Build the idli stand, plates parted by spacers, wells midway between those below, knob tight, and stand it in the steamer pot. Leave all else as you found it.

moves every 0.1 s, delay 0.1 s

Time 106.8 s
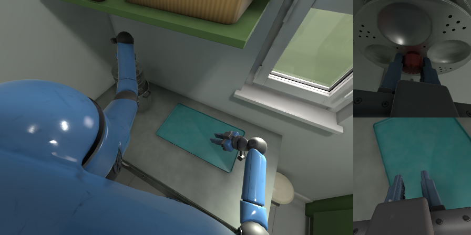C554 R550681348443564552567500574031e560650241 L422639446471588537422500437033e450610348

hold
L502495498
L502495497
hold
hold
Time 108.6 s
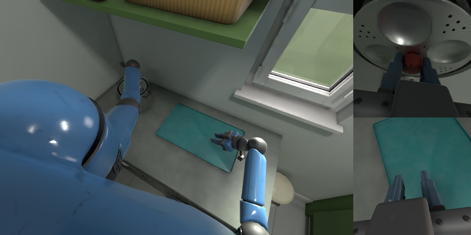C554 R550681348443564552567500574031e560650241 L423678445470588537422500437033e451616345

L501510499
L501506498
L501501498
hold
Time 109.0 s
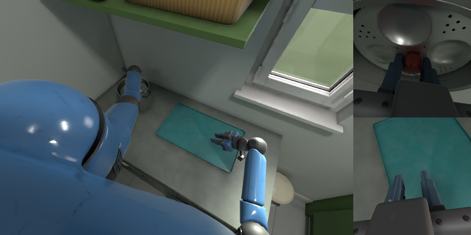C554 R550681348443564552567500574031e560650241 L423683445471588537422500437033e451614346

hold
L500499500500500500519
hold
hold
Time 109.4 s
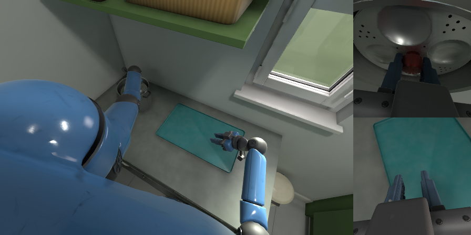C554 R550681348443564552567500574031e560650241 L423684446471588537422500437033e451613347

hold
hold
hold
L500494499
